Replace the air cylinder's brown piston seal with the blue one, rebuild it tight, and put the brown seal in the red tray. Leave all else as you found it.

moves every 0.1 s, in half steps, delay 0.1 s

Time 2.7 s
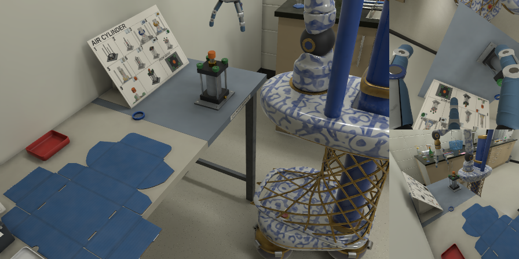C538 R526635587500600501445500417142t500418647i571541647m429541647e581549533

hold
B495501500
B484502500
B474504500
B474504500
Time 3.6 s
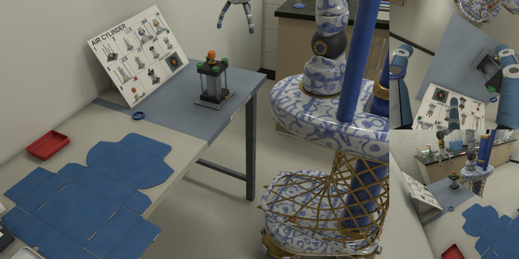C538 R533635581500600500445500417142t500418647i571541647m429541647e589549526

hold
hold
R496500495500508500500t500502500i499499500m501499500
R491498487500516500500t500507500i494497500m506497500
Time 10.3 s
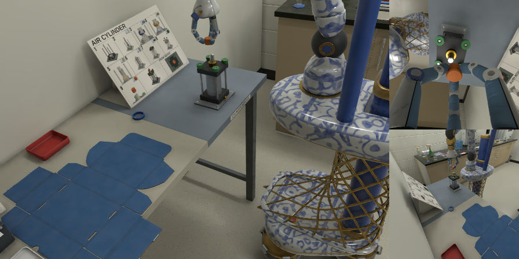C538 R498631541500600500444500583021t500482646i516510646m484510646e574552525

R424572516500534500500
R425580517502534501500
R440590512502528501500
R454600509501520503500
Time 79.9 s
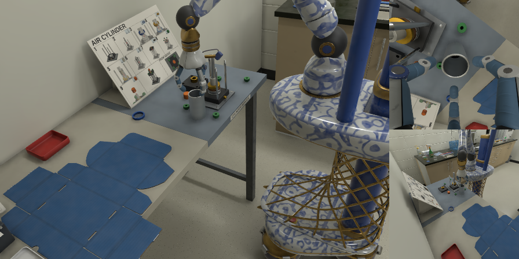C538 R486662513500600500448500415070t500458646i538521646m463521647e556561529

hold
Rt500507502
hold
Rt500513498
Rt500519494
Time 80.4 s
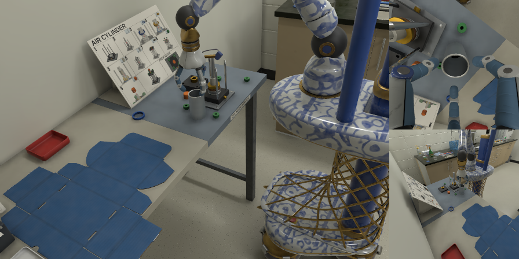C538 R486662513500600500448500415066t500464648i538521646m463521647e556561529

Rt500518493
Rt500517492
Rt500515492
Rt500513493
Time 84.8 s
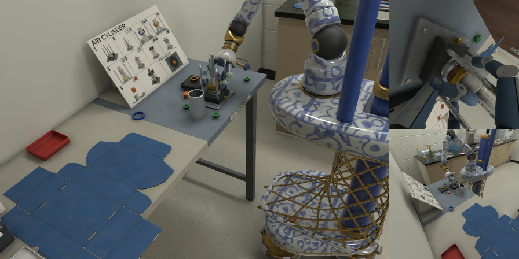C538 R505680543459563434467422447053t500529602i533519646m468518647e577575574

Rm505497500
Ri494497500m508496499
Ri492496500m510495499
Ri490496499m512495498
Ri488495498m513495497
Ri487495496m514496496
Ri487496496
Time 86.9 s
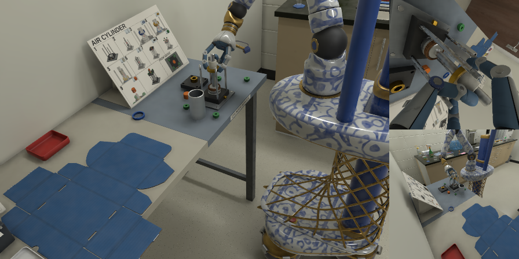C538 R505657543459564435466423446047t500529602i530514647m471515647e584561558

R499412502
R495422508
R487440518
R472472537
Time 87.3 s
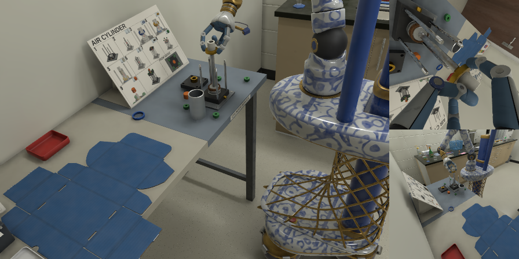C538 R504640544459564435466423446047t500528602i530514647m471514647e587556549

R460508553
R451538562
R451558562
R455572557
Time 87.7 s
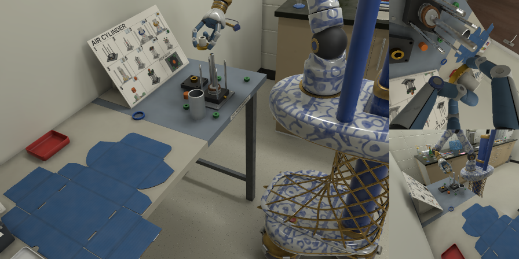C538 R494646557460563434467422447047t500528602i530514647m471514647e580565563

R462582549
R471588538
R477594533
R478590527
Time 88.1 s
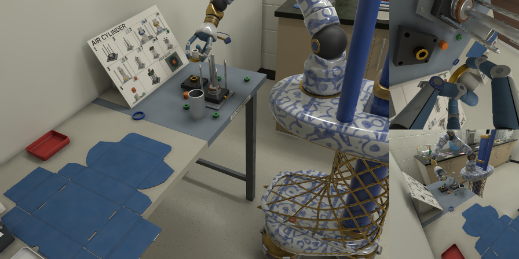C538 R488662565460563433467422447047t500529602i530514647m471514647e573576573

R483582523e468554527
R488560516e476538516
R494542510e485528512
R497522505e496514507
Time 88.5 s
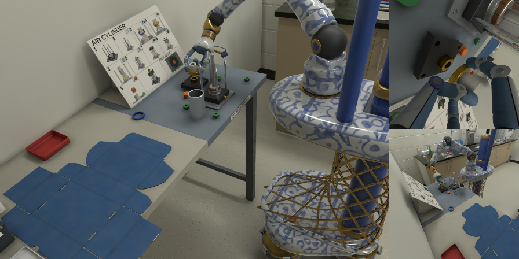C538 R484679570459562433467422447047t500528603i530514647m471514647e566590580

hold
hold
hold
hold
R501506498
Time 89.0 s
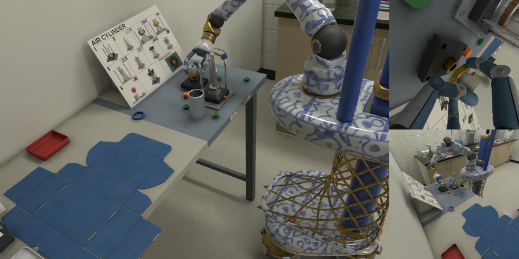C538 R484680570459563434467422447047t500529602i530514647m471514647e566590581

R501514498
R501516498
R500514500
R500508500
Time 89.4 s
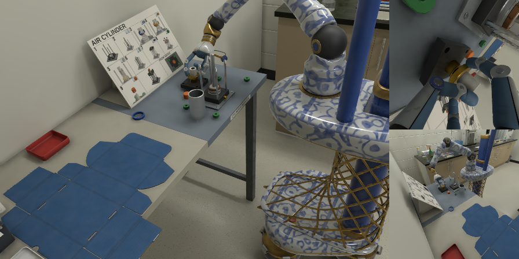C538 R484683570459563434467422447047t500528603i530514647m471514647e565592582

hold
hold
hold
Ri509505500m491505500
hold
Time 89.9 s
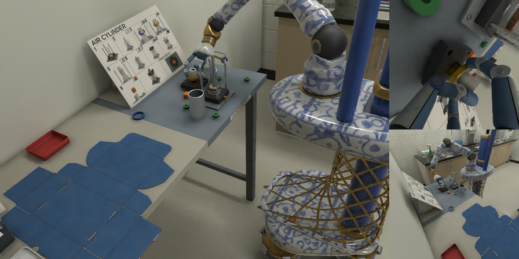C538 R484683570459563434467422447047t500528603i530514647m471514647e565592582

Ri510506500m490506500
Ri507505500m492505500
Ri501503500m498503500
Rm501501500
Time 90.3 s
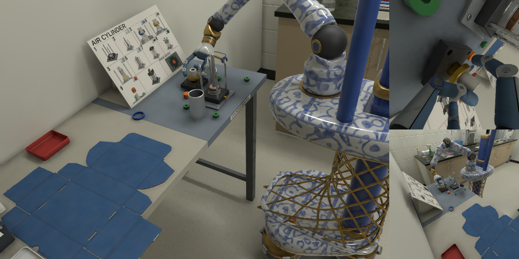C538 R484683570459563434467422447062t500529602i540520647m461520647e565592582

Ri497500499
Rm502500499
hold
hold
R500480500
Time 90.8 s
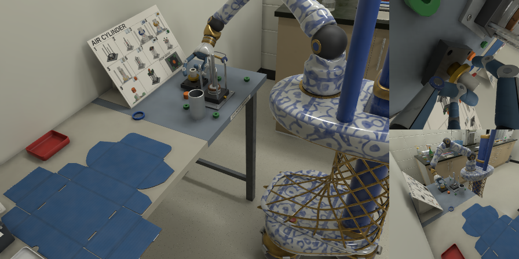C538 R484683570459563434467422447060t500528602i537521646m463521646e565592582

R501454498
R506426494
R509408489
R513398482
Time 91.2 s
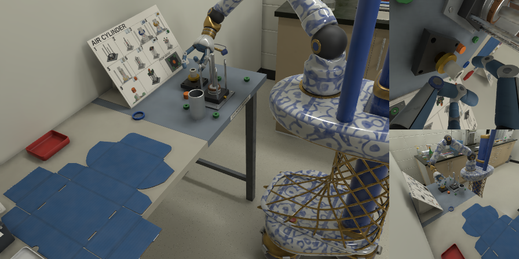C538 R485672569458563434467422447060t500529602i537521646m463521646e568586579

R520400472
R529404462
R538414451
R546428442
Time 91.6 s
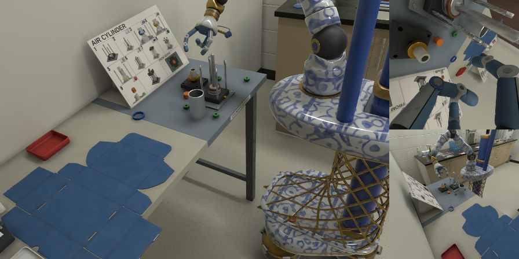C538 R491649560458563435466423446060t500529602i537521646m463521646e577568566

R553444434
R554476433
R552512436
R537552457
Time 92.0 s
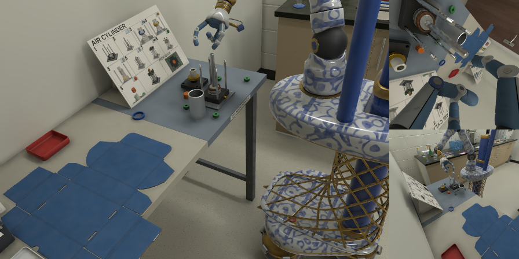C538 R503643546458563435466423446060t500528603i537521646m463521646e586558553

R519582477
R508600491
R504606498
R503606499
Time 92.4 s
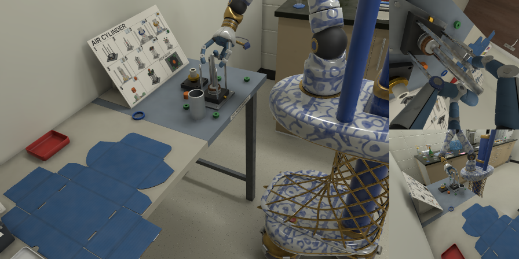C538 R505661543459562434467422447060t500529602i537521646m463521646e584562560

R502600501503500499500
R501580498e473546542
R502556501
R502530501
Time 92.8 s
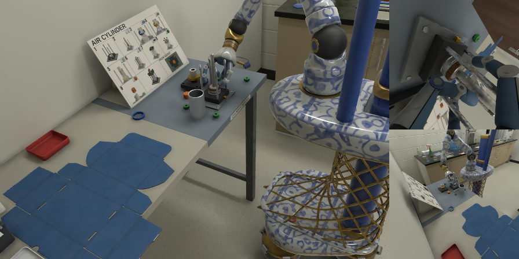C538 R505681543459562434467422447060t500528603i537521646m463521646e577576575

hold
hold
R498498499501500498500
hold
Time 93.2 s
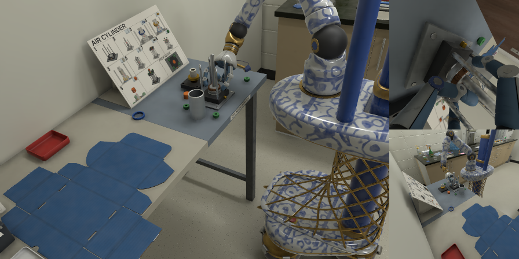C538 R505682543459563434467422446060t500529602i537521646m463521646e577577575

hold
Ri493497500m507496500
hold
Ri493496500m507496500
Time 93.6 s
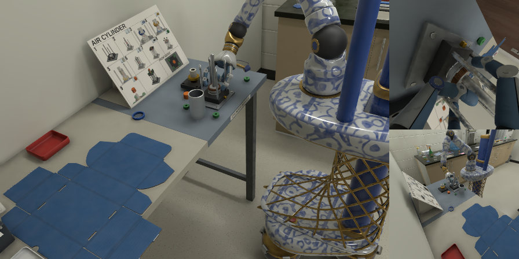C538 R505682543459563434467423446054t500528602i533519646m467519646e576576575

Ri495497500m505497500
Ri495497500m506497500
Ri494496500m507497500
Ri493496500m508497500
Ri492496499m509497499
Ri490496498m511496497
hold
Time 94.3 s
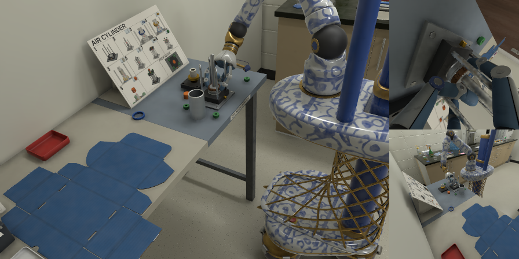C538 R505682543459563434467423446048t500529602i530516648m470517648e577576575

Ri489497497m511497497
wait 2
R501500498
R501498498
R500492500
R500486500
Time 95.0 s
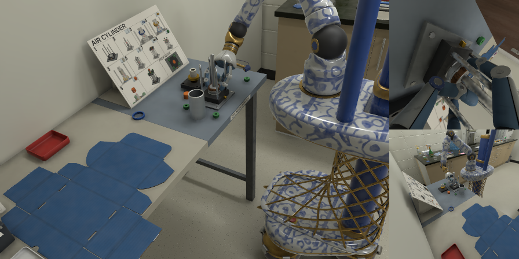C538 R505682543459563434467423446048t500528603i530516647m470516648e577576574

R500472500
R500458500
R500436500
R498418499
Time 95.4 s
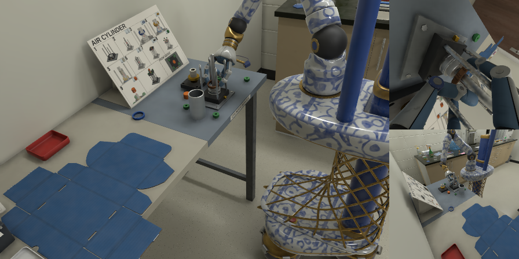C538 R505676543459564434466423446047t500529602i529515647m471516647e578572571

R499408497
R500404500i504503501m496501501
R500402500i509504502m492502502
R502406501i508503501m493502501
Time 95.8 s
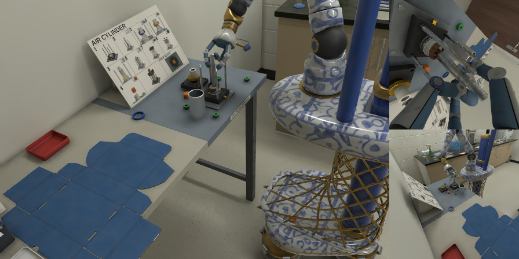C538 R506655543459564435466423446040t500529602i523515646m477515646e585559555

R504430505i503500500
R504468505i500499500
hold
hold
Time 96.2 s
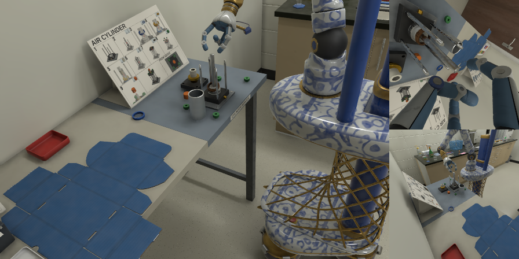C538 R506643544459564435466423446046t500528603i528516647m472516647e587556549

R500500500500500500500i504503500m496503500
Ri507504500m493504500
Ri507504500m493504500
Ri506504500m494503500
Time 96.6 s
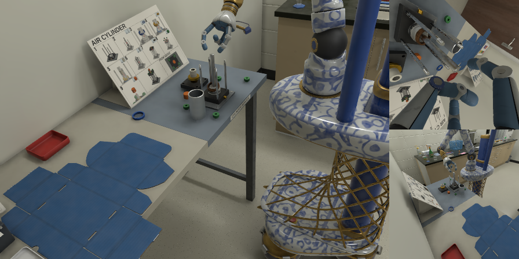C538 R506643544460564435466423446051t500529602i531518647m469518647e587556549

Ri504502500
hold
Rm499501500
hold
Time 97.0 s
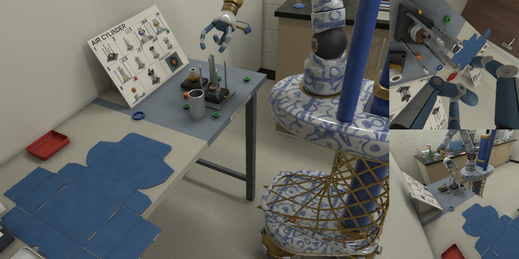C538 R506643544460564435466423446060t500528603i537521647m463521647e587556549

hold
R498520499
R497546498
R497574498499500502500
R497592498
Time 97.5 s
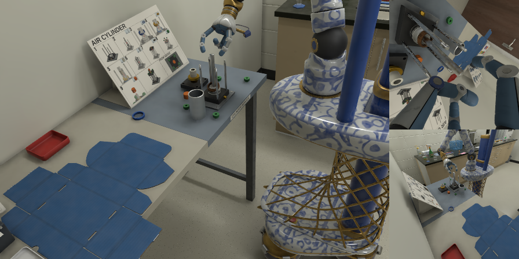C538 R506650544459563434467423446060t500529602i537521647m463522647e585559556

R498600499
R500600500
R501580498
R501556498
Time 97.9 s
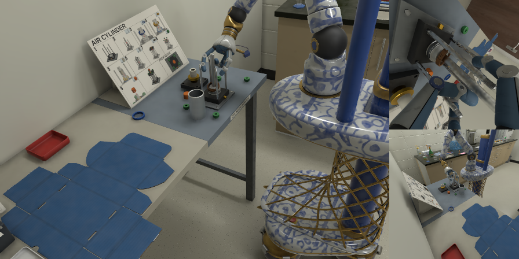C538 R505671543459562433467422447060t500528602i537521647m463522647e579571570

R503530499
hold
hold
hold
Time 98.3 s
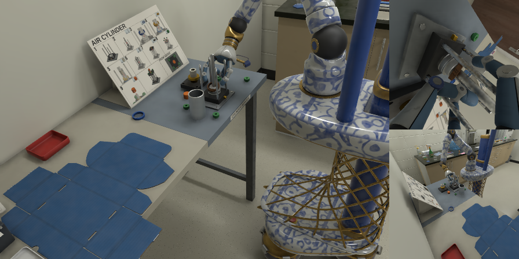C538 R505677543459563434467422446060t500528603i537521647m463522647e579573572

R498504499496500502500
R497510498490500505500
R495516497486500508500
R496518495487500509500
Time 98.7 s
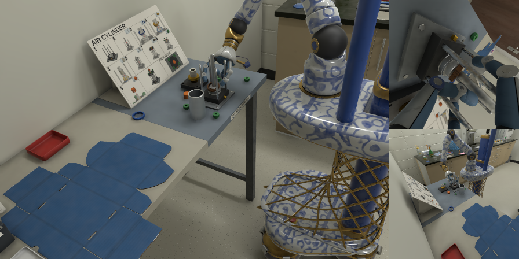C538 R505678543457559431469419450060t500529602i537521647m463522647e579577577

R496518495489502507500
R498514496490502505500
R499508497492500505500
hold
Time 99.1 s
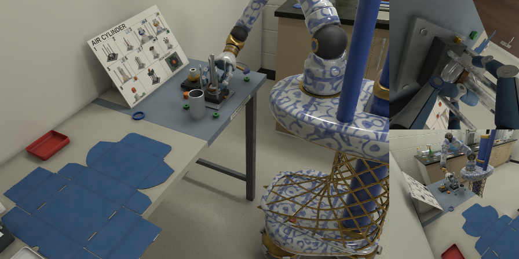C538 R504681542455551427473414457060t500528603i537521647m463522647e579583581

hold
hold
Ri492496500m507496500
hold
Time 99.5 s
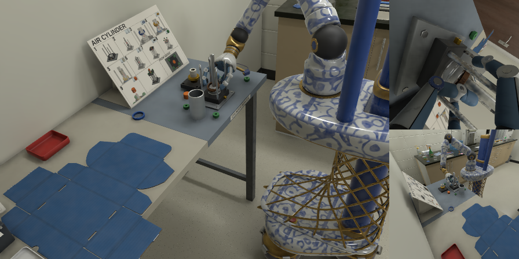C538 R504681542454550426474413458059t500529602i536521647m464521647e580584582

Ri493496500m507496500
Ri495497500m505497500
Ri493496499m506496500
Ri491495499m507496500
Ri490495498m508495499
Ri489495497m510495497
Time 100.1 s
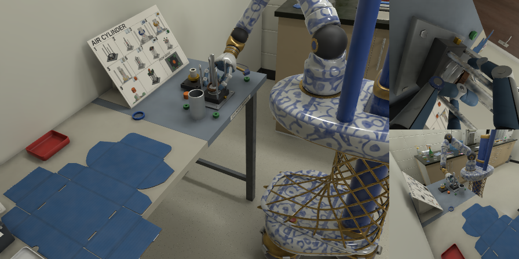C538 R504681542454550426474413458049t500529602i530517648m469517648e580584582

Ri490496497m511496497
Ri489497497m511497497
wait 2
R500500500
R500498500
R500492500
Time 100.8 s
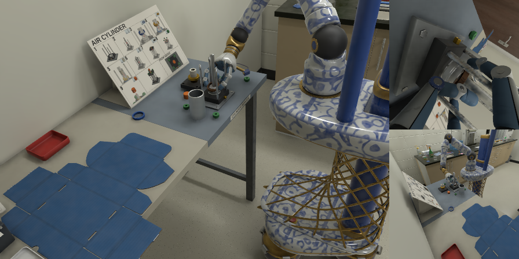C538 R504681542454550426474413458048t500529602i530516647m470516647e580584582

R500486500
R500474500
R500458500
R500438500
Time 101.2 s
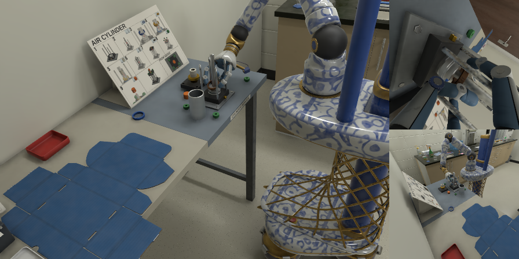C538 R504678542454550426473413458048t500528603i530516647m470515647e580582581

R502420501
R500410500
R500404500
R500402500
